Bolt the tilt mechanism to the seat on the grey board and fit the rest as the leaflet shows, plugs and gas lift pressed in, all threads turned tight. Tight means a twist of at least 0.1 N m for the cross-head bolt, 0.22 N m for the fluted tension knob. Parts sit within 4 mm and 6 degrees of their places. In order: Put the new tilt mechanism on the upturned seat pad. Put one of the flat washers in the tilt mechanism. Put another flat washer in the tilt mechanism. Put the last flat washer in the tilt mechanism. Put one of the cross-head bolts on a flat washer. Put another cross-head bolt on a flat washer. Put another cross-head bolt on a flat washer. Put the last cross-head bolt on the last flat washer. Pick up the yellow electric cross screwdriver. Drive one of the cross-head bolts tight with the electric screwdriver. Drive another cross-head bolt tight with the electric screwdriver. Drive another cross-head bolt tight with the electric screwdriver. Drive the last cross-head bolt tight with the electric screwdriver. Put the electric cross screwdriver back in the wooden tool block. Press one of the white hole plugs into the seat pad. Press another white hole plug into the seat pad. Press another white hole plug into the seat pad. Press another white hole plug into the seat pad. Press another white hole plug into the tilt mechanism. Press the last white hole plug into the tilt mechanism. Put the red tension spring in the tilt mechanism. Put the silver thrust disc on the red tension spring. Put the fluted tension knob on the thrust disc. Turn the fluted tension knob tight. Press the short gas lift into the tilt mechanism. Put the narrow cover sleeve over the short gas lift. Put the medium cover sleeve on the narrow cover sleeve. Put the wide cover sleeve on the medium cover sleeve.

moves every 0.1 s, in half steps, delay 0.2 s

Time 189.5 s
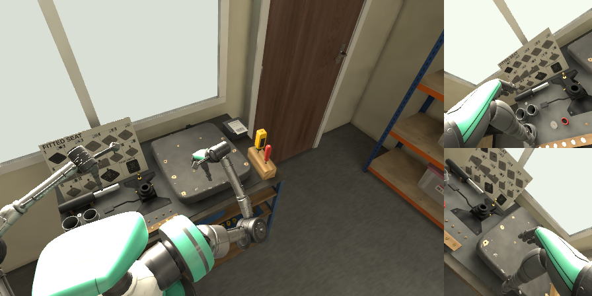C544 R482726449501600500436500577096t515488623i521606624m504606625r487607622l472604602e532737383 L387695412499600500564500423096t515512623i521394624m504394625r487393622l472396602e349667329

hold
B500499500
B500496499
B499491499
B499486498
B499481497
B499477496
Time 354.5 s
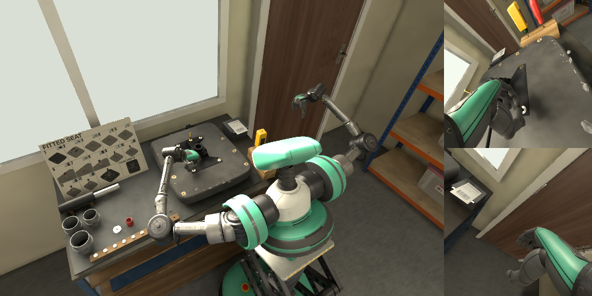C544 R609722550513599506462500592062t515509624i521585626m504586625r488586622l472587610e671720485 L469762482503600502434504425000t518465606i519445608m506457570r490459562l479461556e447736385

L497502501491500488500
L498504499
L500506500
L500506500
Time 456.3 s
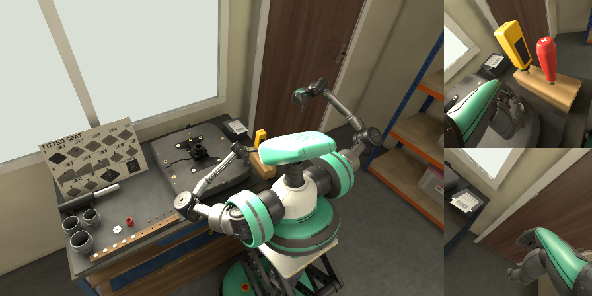C544 R607711550511599510461495592055t515512625i521582626m504582626r487583622l472585609e671710484 L538763494517598497491498400004t517467607i518441608m506455563r489457556l478459551e468745416

L500488500l501500501
Lm500501502
hold
hold
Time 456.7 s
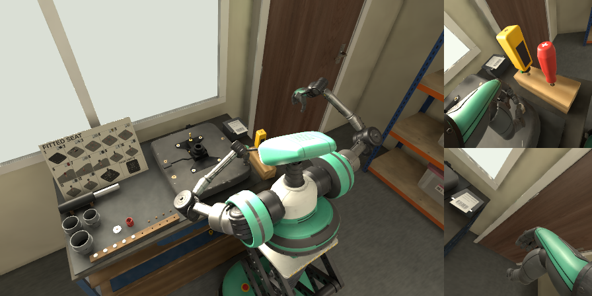C544 R607711550511599510461495592055t515512625i521582626m504582626r487583622l472585609e671710484 L538761494517598497491498400003t517467606i518441608m506456564r490457557l478459552e468744417

hold
L498502499504500505500
L497504501507500508500
L498504499507500508500
L498504499506500506500
L498506499
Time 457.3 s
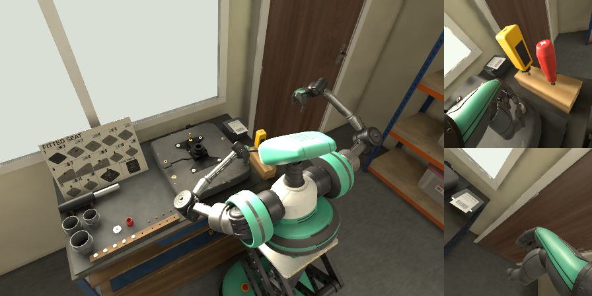C544 R607711550511599510461495592055t515512625i521582626m504582626r487583622l472585609e671710484 L537762494513599500491501400003t517467606i518441608m506456565r490457557l478459552e467744416

L498508499502500501500
L500508500
L500508500
L500512500i501505497
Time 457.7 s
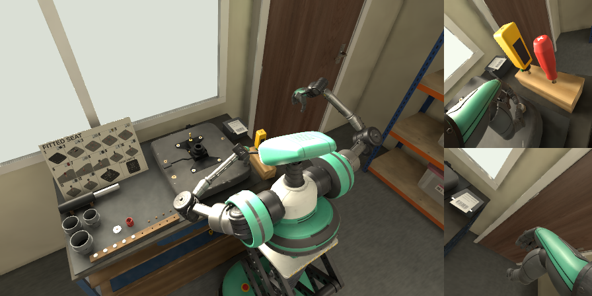C544 R607711550511599510461495592055t515512625i521582626m504582626r487583622l472585609e671710484 L537764494512599502491504400003t517467606i518441608m506456565r490457557l478459552e467745415

L500500500500500500500t501495498i501506497
Lm500500499r500500499
Lm500499499l500500499
hold
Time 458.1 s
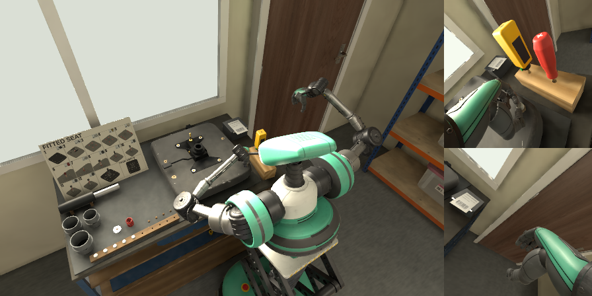C544 R607711550511599510461495592055t515512625i521582626m504582626r487583622l472585609e671710484 L537764494512599503491504401003t518466606i518441608m506456565r490457557l478459552e467745415

Lm500500499
hold
Lt500496498m500500499r500499499
L500494500t500497499i501504498m500500501r500499500
L498486499r500500501l501500501
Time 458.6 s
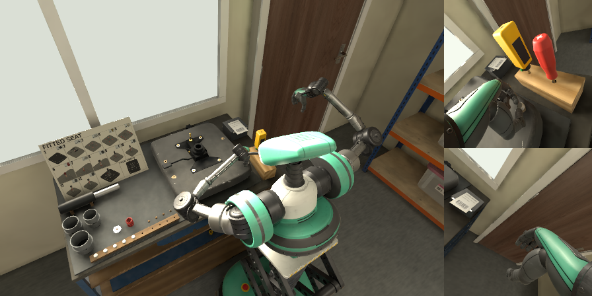C544 R607711550511599510461495592055t515512625i521582626m504582626r487583622l472585609e671710484 L537764494512599503491504400003t518466606i518442608m506455563r490457556l478459551e467745415

L499486497
Lm500500501r500501501
hold
hold
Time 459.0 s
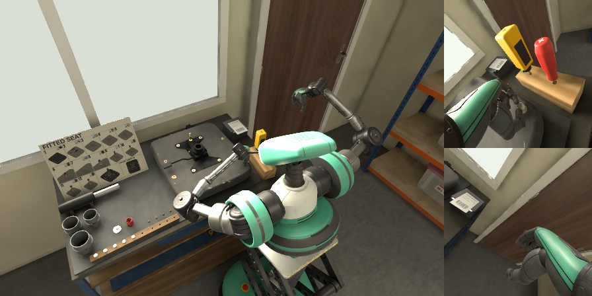C544 R607711550511599510461495592055t515512625i521582626m504582626r487583622l472585609e671710484 L537762494512599503491504400003t517467607i519442608m506455564r490457557l478459552e467744416

hold
L499500502504500505500
L497502501508500507500
L497502501510500508500
L498504499511500506500
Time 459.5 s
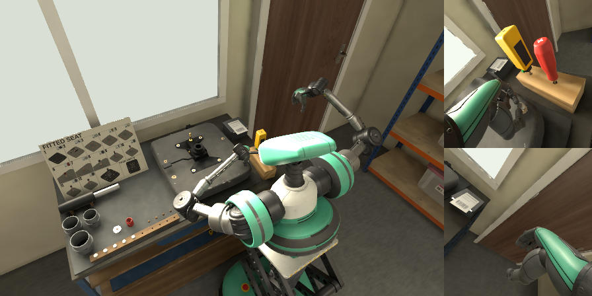C544 R607711550511599510461495592055t515512625i521582626m504582626r487583622l472585609e671710484 L536762494509599506491506401003t517467607i519442608m506455565r490458558l479459552e467744415

L498506499
L498510499
L500510500
L500508500
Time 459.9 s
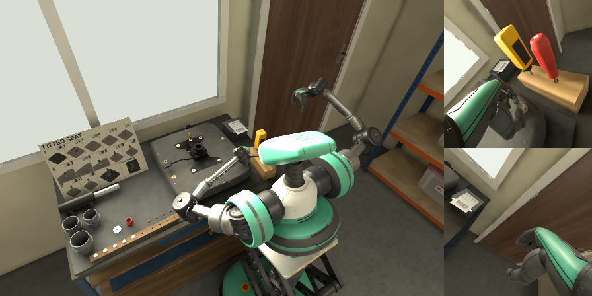C544 R607711550511599510461495592055t515512625i521582626m504582626r487583622l472585609e671710484 L536763494506599510490511401003t517467607i519442608m506455565r490458558l479459552e467745414

L500508500
L500510500
L500510500
L500508500
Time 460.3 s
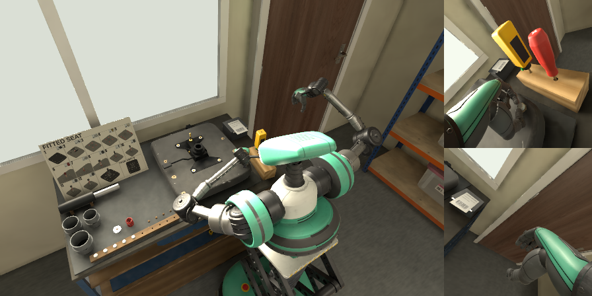C544 R607711550511599510461495592055t515512625i521582626m504582626r487583622l472585609e671710484 L536766495507599510490511401003t517467607i519442608m506455565r490458558l479459552e467746413

L501506498499500502500t500496498
L500500500500500500500t501495498i501505498
Lm500500499r500499499
Ll500500499
Li500506497
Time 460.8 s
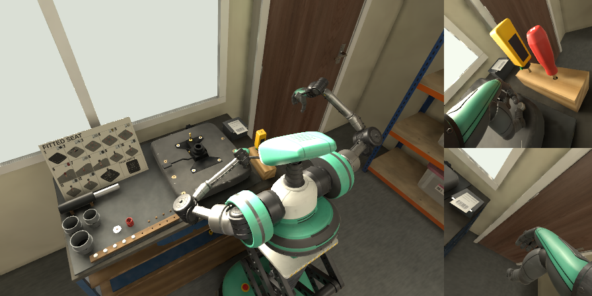C544 R607711550511599510461495592055t515512625i521582626m504582626r487583622l472585609e671710484 L536766495507599510490511401003t517467606i519442608m506455565r490458558l479459552e467746413

Lm500500499r500500499
hold
L501500498499500502500t501494497
L501504498t501492496i502507496
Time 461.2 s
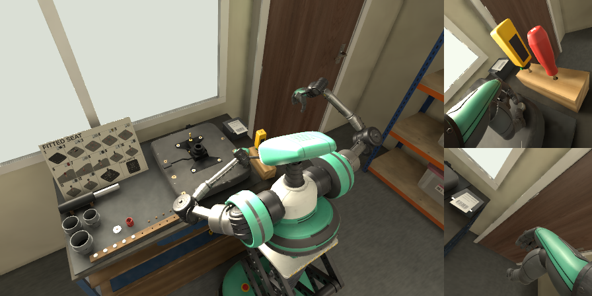C544 R607711550511599510461495592055t515512625i521582626m504582626r487583622l472585609e671710484 L536766495507599510490511401003t518467607i518442608m506455563r490457556l478459551e467746413

L500510500
L500514500t501490495i502509495
L501518498t501489494i501511494
L501522498t501487494i501513493
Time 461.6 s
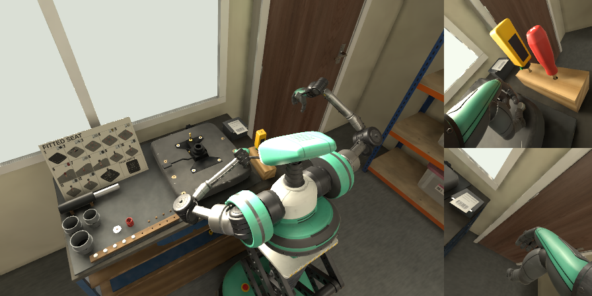C544 R607711549511599510461495592055t515512625i521582626m504582626r487583622l472585609e671709484 L536766495506599511490511401003t518466606i519441607m506455563r490457556l478459551e467746413

L500526500t502486494i503514493
L500528500t502484492i503516492
L500532500
L500538500
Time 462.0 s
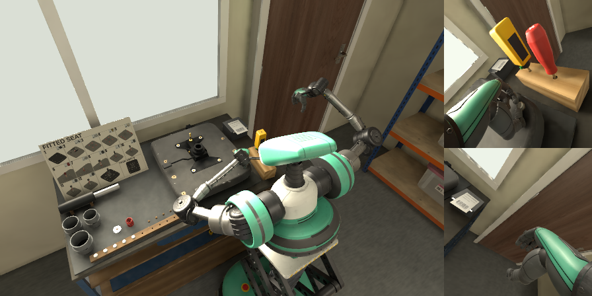C544 R607711549511599510461495592055t515512625i521582626m504582626r487583622l472585609e671709484 L536767495507599512490512401003t518466605i518441607m506455563r490457556l478459551e467747412

L501500503498500499500
L501496503497500501500
Lt502484492i503517490
R501498498
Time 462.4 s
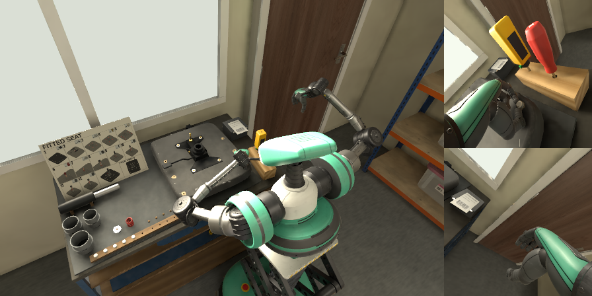C544 R607712550511599510461495592055t515512625i521582626m504582626r487583622l472585609e671710484 L536767495507599511490511401003t518466606i519441608m506455563r490457556l478459551e467747412

hold
hold
L502496501497500501500
L502492501
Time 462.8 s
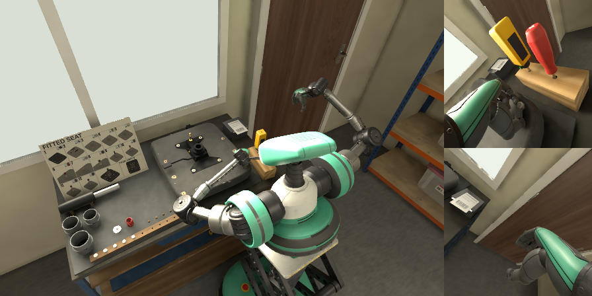C544 R607711550511599510461495592055t515512625i521582626m504582626r487583622l472585609e671710484 L536767495506599511490511401003t517466606i518442608m506455563r490457556l478459551e467747413

L500490500t502484491i503514491l500499500
Lt502483490i503515490
Lt502482489
Li503516489
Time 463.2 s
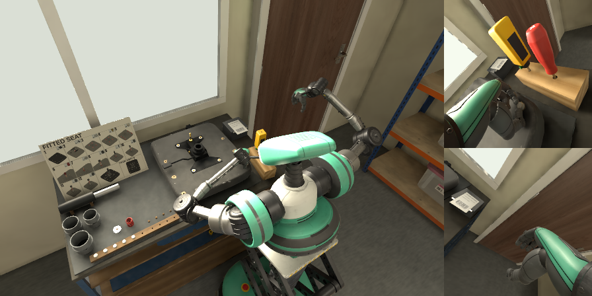C544 R607712550511599510461495592055t515512625i521582626m504582626r487583622l472585609e671710484 L536766495506599509490509401002t517466607i518442609m506455563r490457556l478458551e467746413

Lt501486492i501513492
L503492499t500495497i500505497
Lt501501500i501499500
Lt501502500i500498500
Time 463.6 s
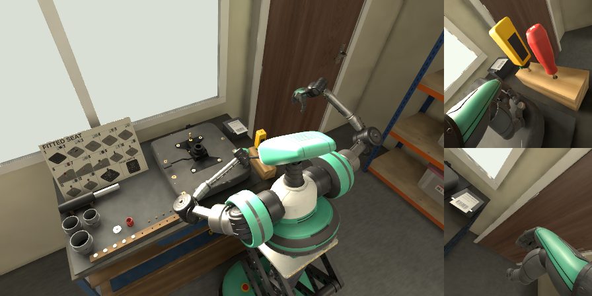C544 R607711550511599510461495592055t515512625i521582626m504582626r487583622l472585609e671710484 L536766495506599509490510401002t517466607i518442609m506455563r490457556l478458551e467746413

L499494497t501503500i500497500
L484486487500500500500t500504500i500495500m500500501r500500501l500501501
L464476474t500504500i500494500m500501505r500502503l501502503
L442474457i499496499m500502507r500501503l501502506
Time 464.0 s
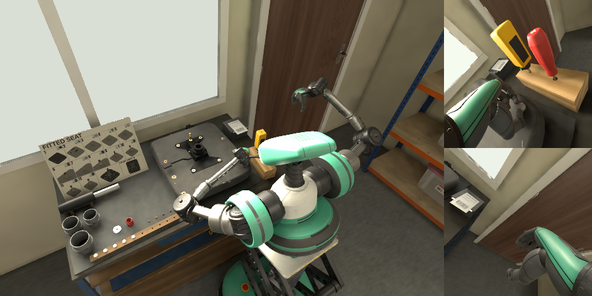C544 R607712550511599510461495592055t515512625i521582626m504582626r487583622l472585609e671710484 L535764494506599510490511401007t517469607i518439609m506455563r490457556l478458551e466745413

L424480442t500501499m500501508r500502506l501501503
L417486436497500501500m500500506r500500504e450468400
L413490434496500503500r500500504l500500502
L413490434m500500502r500500502
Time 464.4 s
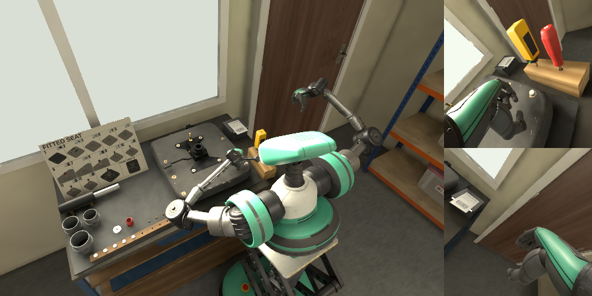C544 R607712550511599510461495592055t515512625i521582626m504582626r487583622l472585609e671709484 L522760484506599510490511401010t517471607i518435608m506457571r490459561l478460556e457741396

L415494435r500500502
L415496435499500502500m500500501r500500502l500500502
L415498435498500504500r500500502
L415500435r500501501
